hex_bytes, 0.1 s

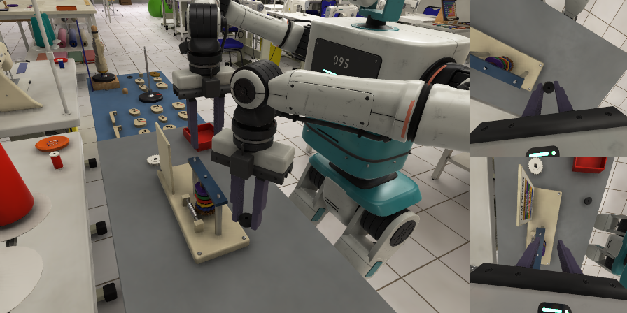R -56 344 608, 0 100 0, 90 0 43, 47. L 37 396 406, 0 100 0, 87 0 -49, 28. Base. Camera 532, 2 54 84, 100 -4 0

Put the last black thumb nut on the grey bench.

71E79B825800800800A2A7EB8A186780C7F39F1FF0800800800
